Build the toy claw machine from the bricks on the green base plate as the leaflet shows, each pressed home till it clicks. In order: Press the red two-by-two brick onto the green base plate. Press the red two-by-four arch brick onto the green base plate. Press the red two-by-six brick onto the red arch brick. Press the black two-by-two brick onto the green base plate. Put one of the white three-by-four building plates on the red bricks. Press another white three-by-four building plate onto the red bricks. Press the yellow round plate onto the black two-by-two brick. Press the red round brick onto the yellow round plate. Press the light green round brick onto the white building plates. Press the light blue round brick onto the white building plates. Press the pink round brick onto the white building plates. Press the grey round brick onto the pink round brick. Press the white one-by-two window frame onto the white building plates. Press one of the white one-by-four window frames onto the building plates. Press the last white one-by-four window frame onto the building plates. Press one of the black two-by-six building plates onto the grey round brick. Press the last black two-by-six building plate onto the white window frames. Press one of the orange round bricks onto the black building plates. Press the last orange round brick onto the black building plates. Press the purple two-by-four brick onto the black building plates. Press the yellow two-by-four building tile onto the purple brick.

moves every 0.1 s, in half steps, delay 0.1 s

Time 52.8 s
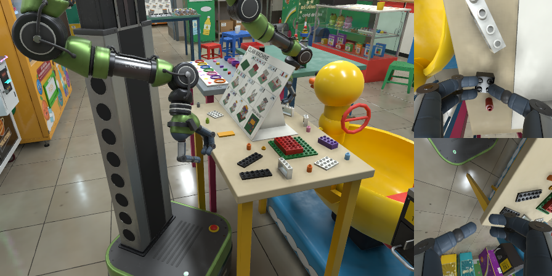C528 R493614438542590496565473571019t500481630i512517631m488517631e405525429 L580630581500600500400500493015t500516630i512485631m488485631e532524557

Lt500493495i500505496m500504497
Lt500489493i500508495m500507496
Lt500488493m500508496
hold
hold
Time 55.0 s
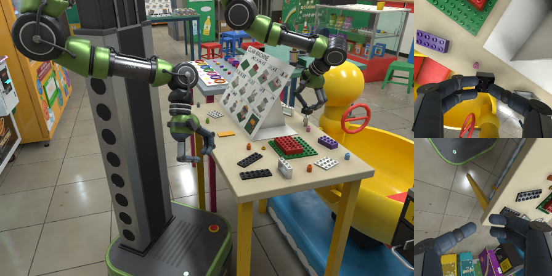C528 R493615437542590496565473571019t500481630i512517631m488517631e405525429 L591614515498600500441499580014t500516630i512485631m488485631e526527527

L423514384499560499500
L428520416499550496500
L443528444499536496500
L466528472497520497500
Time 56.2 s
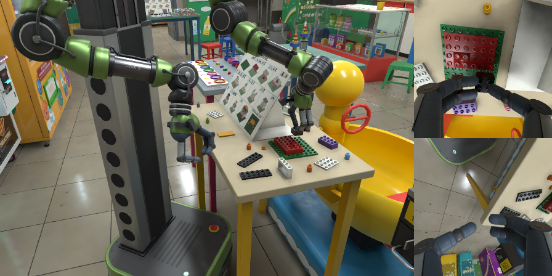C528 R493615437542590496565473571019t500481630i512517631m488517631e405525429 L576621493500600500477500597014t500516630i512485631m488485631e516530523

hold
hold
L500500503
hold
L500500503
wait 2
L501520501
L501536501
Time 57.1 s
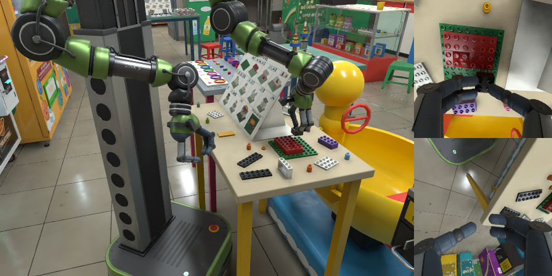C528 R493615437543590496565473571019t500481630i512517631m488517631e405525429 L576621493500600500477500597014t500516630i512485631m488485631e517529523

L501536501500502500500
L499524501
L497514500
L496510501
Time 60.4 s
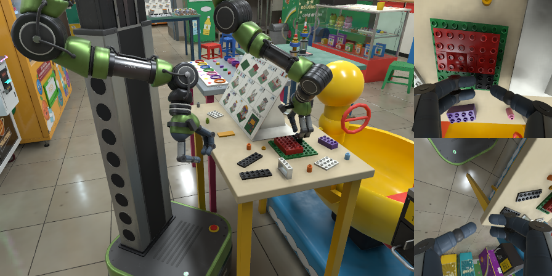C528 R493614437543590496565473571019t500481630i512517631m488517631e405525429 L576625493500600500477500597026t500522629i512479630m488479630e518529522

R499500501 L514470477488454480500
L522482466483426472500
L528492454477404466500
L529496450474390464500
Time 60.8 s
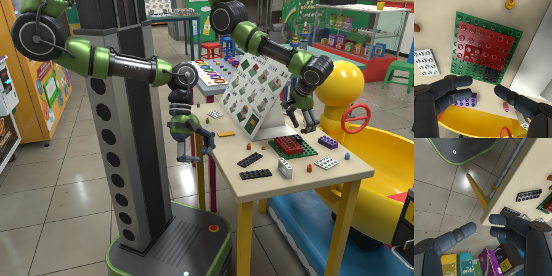C528 R493615437543590496565473571019t500481630i512517631m488517631e405525429 L580620488514599495449512585033t500526629i512476630m488476630e516530523

L529496447470382465500
L526494447468378469500
L523492450469376475500
L521494453470376482500
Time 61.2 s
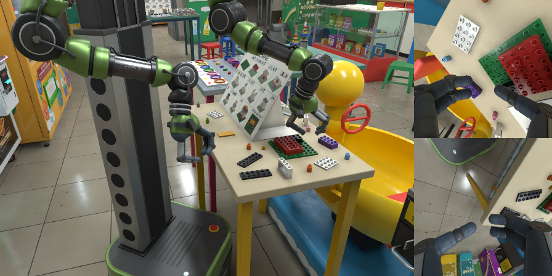C528 R493615437543590496565473571019t500481630i512517631m488517631e405525429 L585620479538592497412537528034t500526629i512475630m488475630e515530523

L516496457473374490500
L512500459475374498500
L507504462476374502500
L505508463473374505500
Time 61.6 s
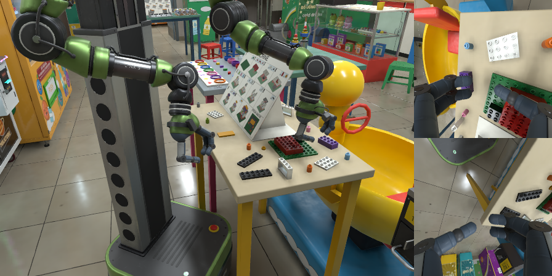C528 R493615437542590496565473571019t500481630i512517631m488517631e405525429 L589619471540591514422541454034t500526629i512475630m488475630e518529520

L504510467472374506500
L507510470469374506500
L505510474466374506500
L507510476463378509500
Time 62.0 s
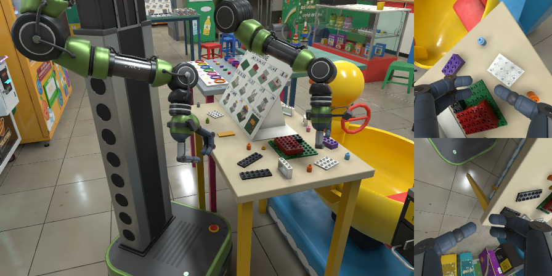C528 R493615437543590496565473571019t500481630i512517631m488517631e405525429 L590621465521595523478527406034t500526629i512475630m488475630e520527518

L505508474461384509500
L505510474459394510500
L504520479466420509500
L501530484476448507500
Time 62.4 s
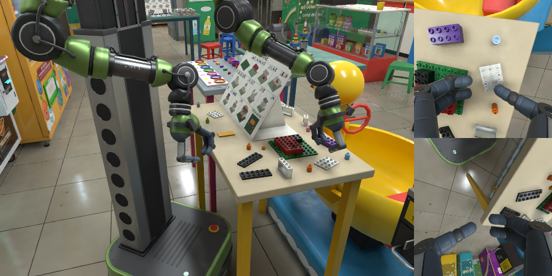C528 R493615437543590496565473571019t500481630i512517631m488517631e405525429 L590623460503600508544506410034t500526629i512475630m488475630e520528519

L500528492487474504500
L500520497
hold
hold
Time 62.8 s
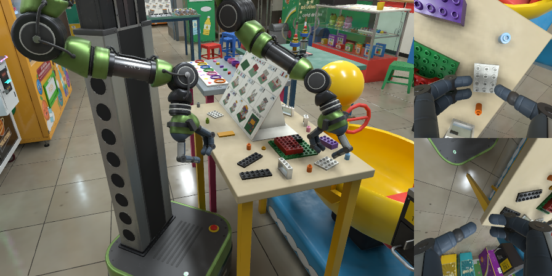C528 R493615437542590496565473571019t500481630i512517631m488517631e405525429 L591628458500600500558500419034t500526629i512475630m488475630e523526517

hold
hold
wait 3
L497508497
L496516493499500499500
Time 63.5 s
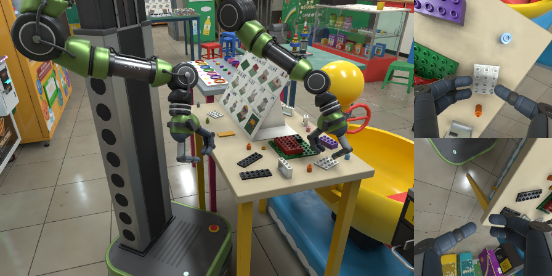C528 R493615437542590496565473571019t500481630i512517631m488517631e405525429 L591628459500600500558500419034t500526629i512475630m488475630e523526517

L496522493
L497522497
L499518501
L499512501
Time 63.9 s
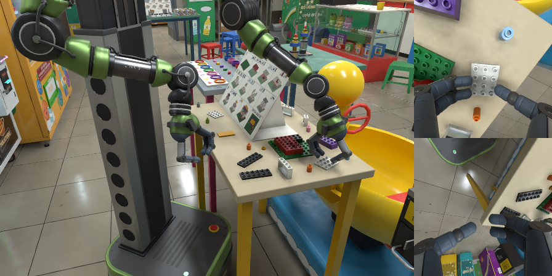C528 R493615437543590496565473571019t500481630i512517631m488517631e405525429 L590632457500600500558500419034t500526629i512475630m488475630e526524514

hold
hold
hold
Lt500496500i500504500m500504500
Lm500505500
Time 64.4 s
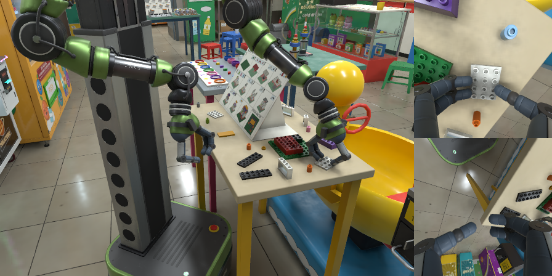C528 R493615437543590496565473571019t500481630i512517631m488517631e405525429 L590634457500600500558500419034t500526629i512475630m488475630e527523514

Lt500495500i500505500
Lt500498500i500501500m500501500
Lt500494497i500504498m500504498
Lt500490494i500507496m500507496
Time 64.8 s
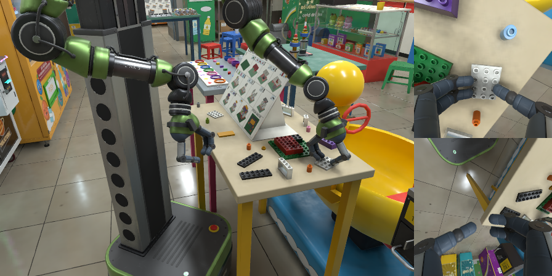C528 R493615437543590496565473571019t500481630i512517631m488517631e405525429 L590633457501600500558500419030t500524630i512477631m488477631e527523514

Lt500488493i500508496m500509496
Li500508497
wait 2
L500492500
L500484500
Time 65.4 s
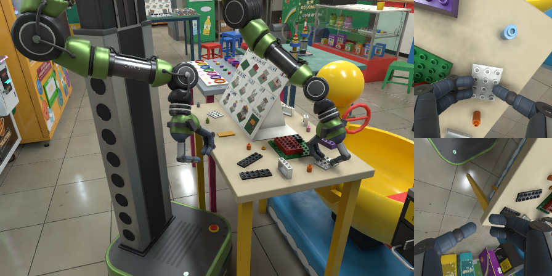C528 R493615437543590496565473571019t500481630i512517631m488517631e405525429 L590633457500600500558500419029t500523629i512478630m488477631e527523513

L499476501
L496470504503506500500
L487464510511532497500
L478462517523562494500
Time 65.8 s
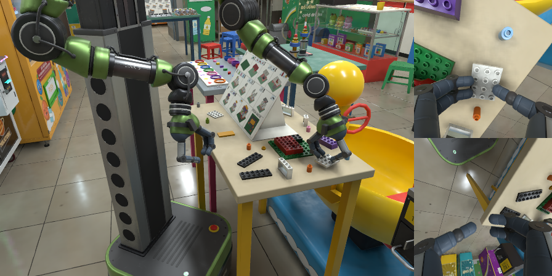C528 R493615437543590496565473571019t500481630i512517631m488517631e405525429 L590629458501600501556500417029t500523629i512478630m488477631e522526517

L471462522528592491500
L466466523530610490500
L462470522525622491500
L461474523523626491500
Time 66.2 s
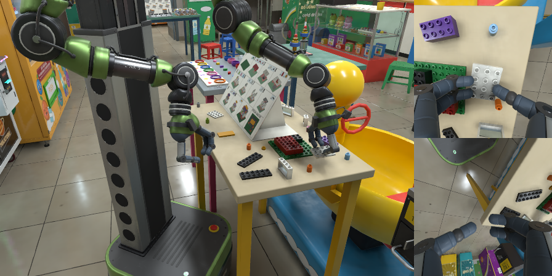C528 R493615437543590496565473571019t500481630i512517631m488517631e405525429 L586624461509599514513512402029t500523629i512478630m488477631e518528520

L459476525521628493500
L464478526520628494500
L465480527518628498500
L469482529518628501500
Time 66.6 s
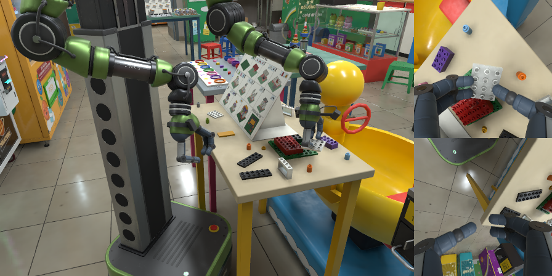C528 R493615437543590496565473571019t500481630i512517631m488517631e405525429 L579619466528595512435528429029t500523629i512478630m488477631e513531524

L469488529518628504500
L469492529520626505500
L472498529520626505500
L474502530520626505500
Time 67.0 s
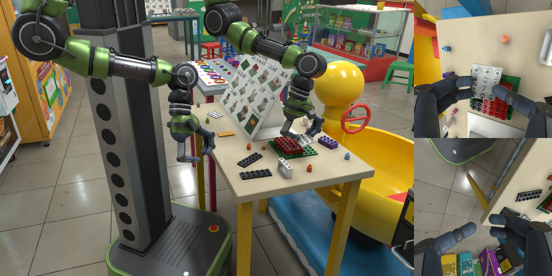C528 R493615437542590496565473571019t500481630i512517631m488517631e405525429 L574617470531595500405531490029t500523629i512478630m488477631e511531524

L478508526521626510500
L482512521524624515500
L486514517526618525500
L488516516527606532500
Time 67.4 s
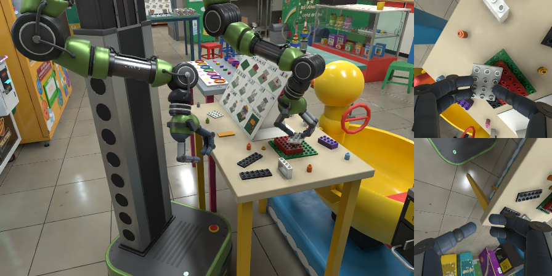C528 R493615437543590496565473571019t500481630i512517631m488517631e405525429 L570618474523597491425523562029t500523629i512478630m488477631e511531523

L489520514523580531500
L492524511517552522500t500489495i500509496m500510495
L496522507509526511500
L497518503
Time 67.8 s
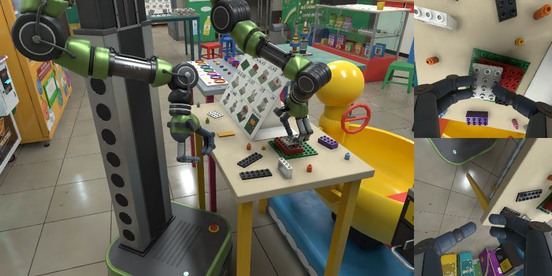C528 R493615437542590496565473571019t500481630i512517631m488517631e405525429 L568622477502600498466502594029t500523629i512478630m488477631e518527515

hold
L499504501500500500500
L499500501
hold
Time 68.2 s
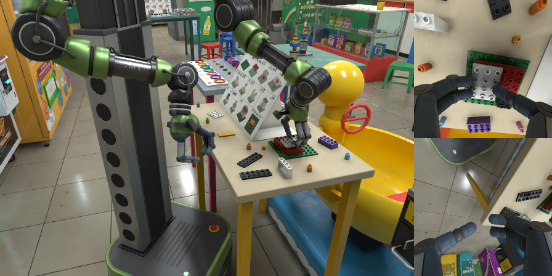C528 R493615437543590496565473571019t500481630i512517631m488517631e405525429 L568625477500600500470500596029t500524629i512478630m488477631e520526513

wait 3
L500502500
L500506500
L500508500
L499510501
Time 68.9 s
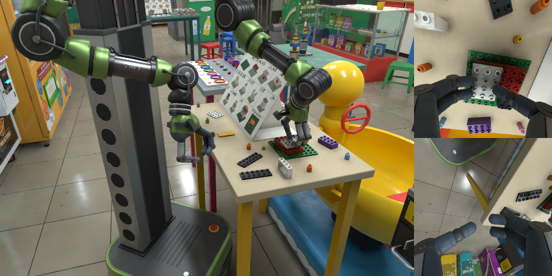C528 R493615437543590496565473571019t500481630i512517631m488517631e405525429 L568625477500600500470500595029t500524629i512478630m488477631e521525512

hold
hold
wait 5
L499508501
L499514501
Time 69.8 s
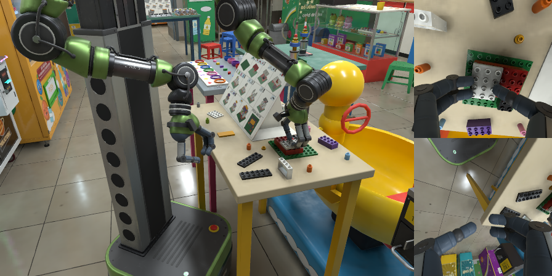C528 R493615437543590496565473571019t500481630i512517631m488517631e405525429 L568626477500600500470500595029t500524629i512478630m488478630e522525511

L499522501
L499526504
L499532504m500508498
L499534504
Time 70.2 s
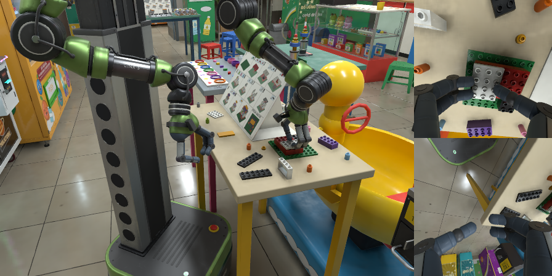C528 R492615437543590496565472571019t500481630i512517631m488517631e405525429 L568627476500600500470500595029t500525629i512479628m488479629e523524510

L499532504
L499530504
hold
hold
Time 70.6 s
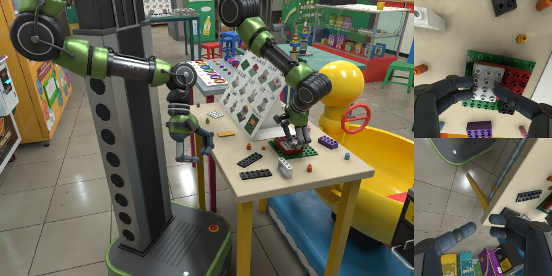C528 R492615438543590496565472571019t500481630i512517631m488517631e405525429 L568628476500600501470499595029t500525626i512479628m488478629e525522508

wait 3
L499520504
L499510501
L499502501
L500496500
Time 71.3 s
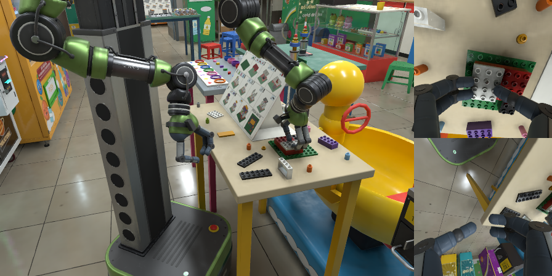C528 R492615437543590496565472571019t500481630i512517631m488517631e405525429 L568628476500600501470499595029t500525627i512479628m488478630e524523509

L500496494
L503496486
L504498476
L505498469
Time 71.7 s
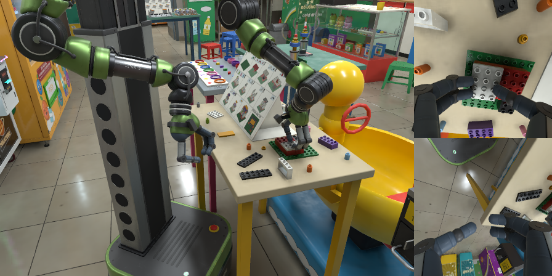C528 R493614437542590496565473571019t500481630i512517631m488517631e405525429 L569627475500600500470500595029t500524629i512478630m488478631e524522508

L507498467
L507498470
L504498479
hold
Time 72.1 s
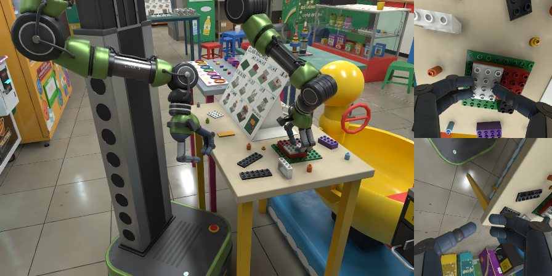C528 R493615437543590496565473571019t500481630i512517631m488517631e405525429 L570627469500600500470500595029t500524629i512478630m488478631e530517500

L500498497
hold
hold
hold
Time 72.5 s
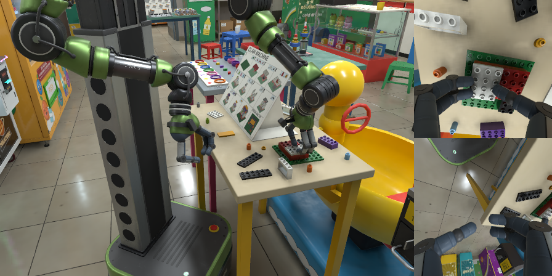C528 R493615437543590496565472571019t500481630i512517631m488517631e405525429 L570627468500600500470500595029t500524629i512478630m488478631e530516500

L499500501t500494498i500505499m500505498
Lt500501500i500501500m500501500
Lt500502500i500499500m500498500
Lt500503500i500497500m500497500
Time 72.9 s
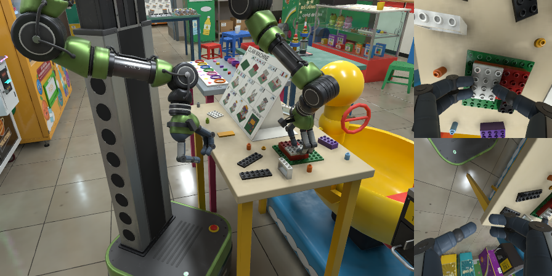C528 R493615437543590496565472571019t500481630i512517631m488517631e405525429 L570627468500600500470500595029t500524629i512478630m488478631e531515499

Lt500504500i500496500m500496500
Lm500497500
Li500498500
hold
Lm500499500
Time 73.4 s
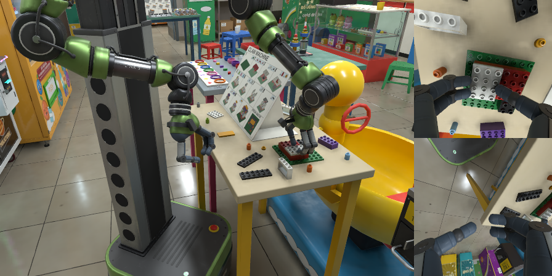C528 R493615437543590496565472571019t500481630i512517631m488517631e405525429 L570627468500600500470500595037t500528629i512474630m488473631e531515499

L499498501i500499500m500499500
L499494501
L499490501
L499486501
L499478501t500500501
L500470503t500499500i500501500m500502499
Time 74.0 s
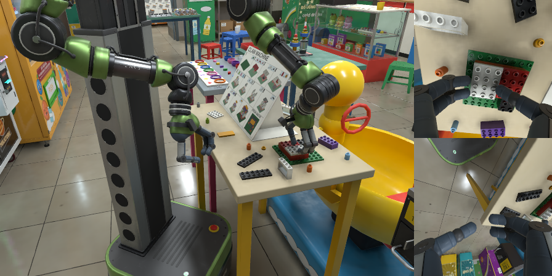C528 R493615437543590496565472571019t500481630i512517631m488517631e405525429 L570626468500600500470500595038t500528629i512473630m488473631e528518502

L499466504t500496498i500503499m500504498
L506458506496498501500t500499500i500501500m500502499
L517446511489496503500t500496499i500503499m500503499
L537432522476490505500t500500501i500500501m500500501
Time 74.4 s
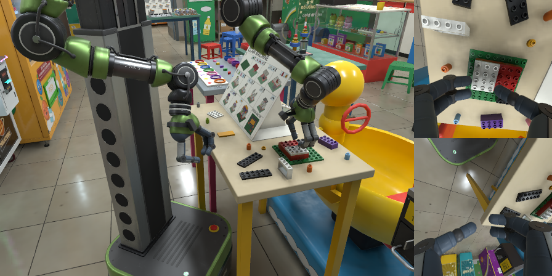C528 R493615437543590496565472571019t500481630i512517631m488517631e405525429 L571619468500600499470501595034t500526628i512475630m488475630e523523508

L556418537463486503500m500499501
L572406558452484501500
L576396580445482497500t500501501
L571390599443484490500
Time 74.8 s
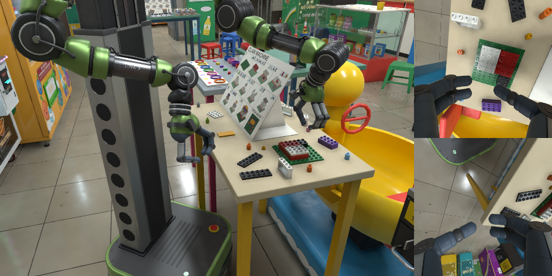C528 R493615437543590496565472571019t500481630i512517631m488517631e405525429 L581605475499597476462522590033t500525629i512475631m488475631e519529523

L554388614446486484500
L530390627452488478500
L506394634460490472500
L486398637468490469500
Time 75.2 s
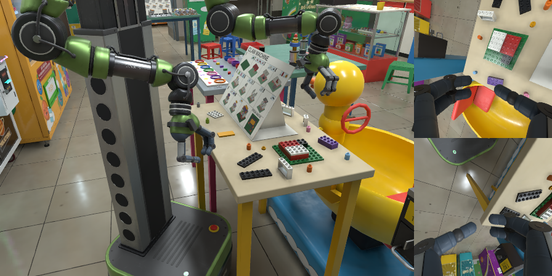C528 R493615438543590496565473571019t500481630i512517631m488517631e405525429 L590585494511584447459553574034t500526630i512475631m488475631e507533537

L469402638476490471500
L455408638483488472500
L445414637490486473500
L434422637495482476500
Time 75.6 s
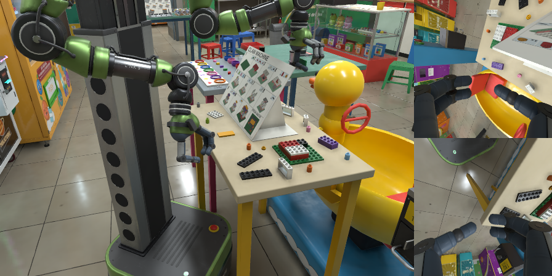C528 R493615438543590496565473571019t500481630i512517631m488517631e405525429 L587569515527573437464568564034t500526630i512475631m488475631e494535541

L424434635500476480500
L410452633501468487500
L397476629503456494500
L384504619500444506500
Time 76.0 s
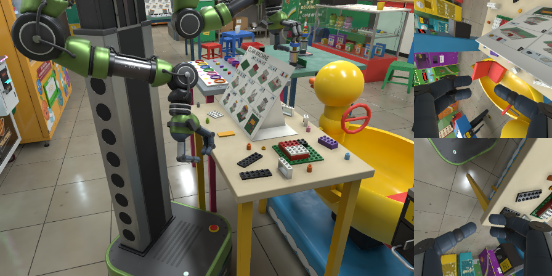C528 R493615438543590496565473571019t500481630i512517631m488517631e405525429 L572556542546567442464574557034t500526630i512475631m488475631e475533533

L377536604496430516500
L375566582490420527500
L378592563488414536500
L383612543486414543500
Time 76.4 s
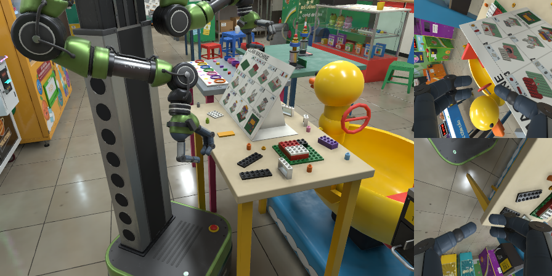C528 R492614438543590496565473571019t500481630i512517631m488517631e405525429 L551562560560571462437571533034t500526630i512475631m488475631e467528516

L387626527484416548500
L394634514485420553500
L397638506488424555500
L400636500492432560500
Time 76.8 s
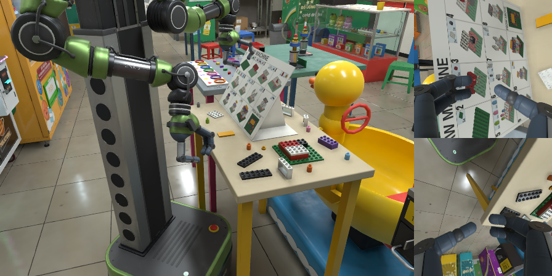C528 R492615437543590496565472571019t500481630i512517631m488517631e405525429 L531584565551584484414550488034t500526630i512475631m488475631e467525507

L401636496495438562500
L405630494501448562500
L411626494504456559500
L428614497506468551500
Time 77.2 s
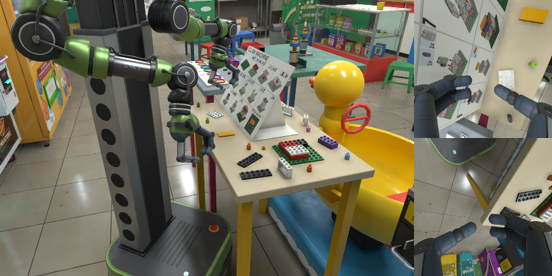C528 R492615437543590496565472571019t500481630i512517631m488517631e405525429 L515606565525597494412521457034t500526630i512475631m488475631e468526509

L448600499506478537500
L469576500505488521500
L486550500
L496528499
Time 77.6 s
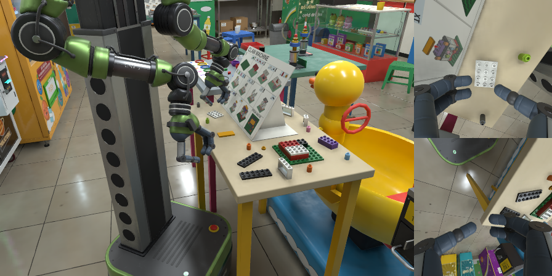C528 R492615438543590496565473571019t500481630i512517631m488517631e405525429 L504625565501600500417501444034t500526630i512475631m488475631e471529515

L500512500
hold
hold
hold
hold
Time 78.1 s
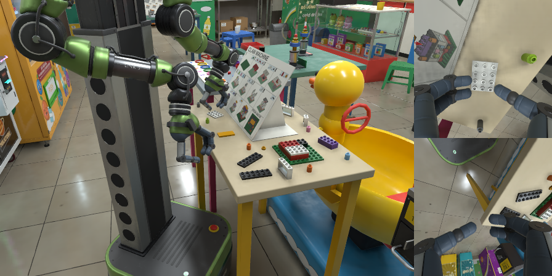C528 R492615438543590496565473571019t500481630i512517631m488517631e405525429 L504628565500600500418500443034t500526630i512475631m488475631e472529516

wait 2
L501512499
L503524497
L503530497
L501526499
hold
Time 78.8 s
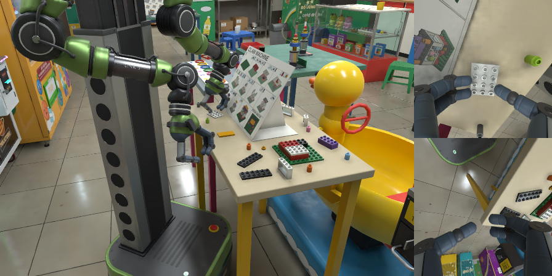C528 R492615438543590496565472571019t500481630i512517631m488517631e405525429 L504632564500600500418500443034t500526630i512475631m488475631e473530518

L500508500
hold
Lt500496500i500504500m500504500
Lt500495500i500505500m500505500
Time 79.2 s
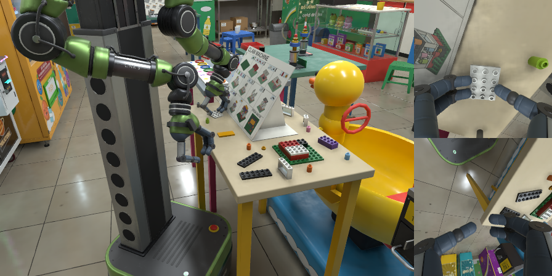C528 R492615438543590496565473571019t500481630i512517631m488517631e405525429 L504634564500600500417500443034t500526630i512475631m488475631e474530518

Lt500495500i500505500m500505500
Lt500499500i500501500m500501500
Lt500495497i500503498m500503498
Lt500490495i500507497m500507497
Lt500488493i500509496m500509496
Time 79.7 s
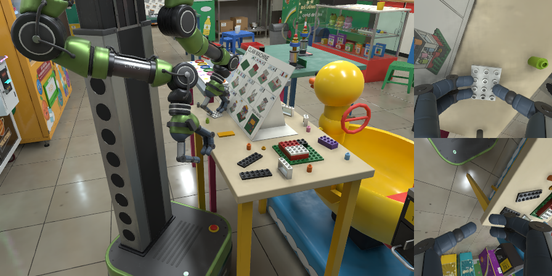C528 R492615438543590496565473571019t500481630i512517631m488517631e405525429 L504634564500600500418500443029t500523630i512477631m488477631e473530518

hold
Lt500489494i500508496
Lt500491496i500507497m500507497
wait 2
L501492501
L501484501
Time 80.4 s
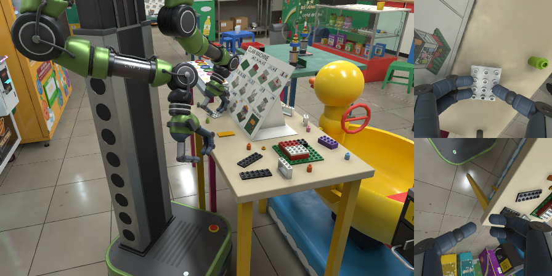C528 R492615438543590496565473571019t500481630i512517631m488517631e405525429 L504633564500600500418500443029t500523630i512477631m488477631e473530518

L502464507
L504446515501502499500
L512428542507504496500
L517418569511506491500
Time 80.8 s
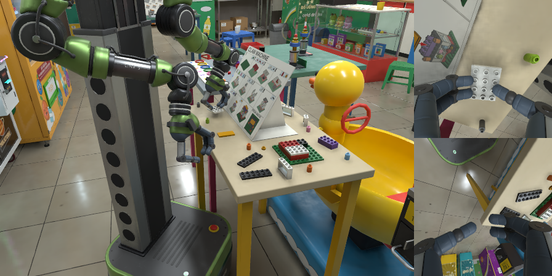C528 R492615438543590496565473571019t500481630i512517631m488517631e405525429 L505625567501600501417502444029t500523630i512477631m488477631e472529516

L521412599514508488500
L522410621515510487500t500490495i500508497m500508497
L519414638515514487500t500489494i500509496m500509496
L518422648513516487500t500488494m500510496
